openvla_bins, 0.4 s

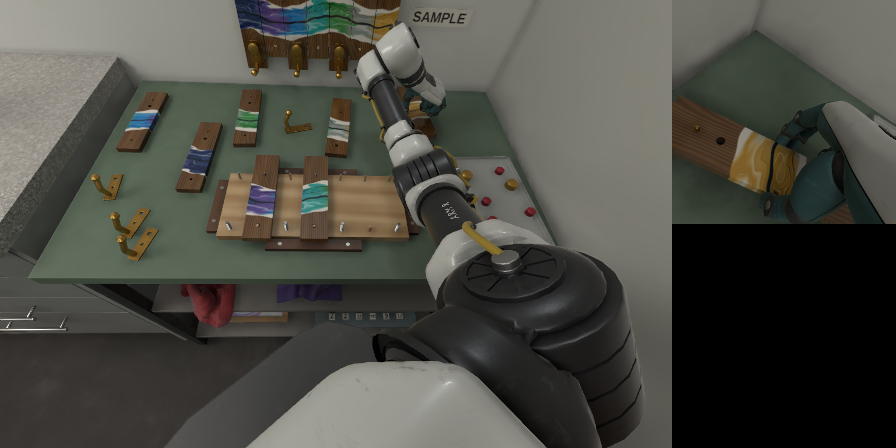R 223 -304 792, -4 38 92, 100 -6 7, 49, tips 15 14 124, 23 78 125, 7 78 125, -9 41 58, -21 40 53. Base. Head -39 54. Camera 527, 5 -53 -84

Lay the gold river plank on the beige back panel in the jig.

80 142 95 110 78 62 92 128 128 128 128 127 128 128 128 128 128 129 127 128 128 128 128 128 128 128 128
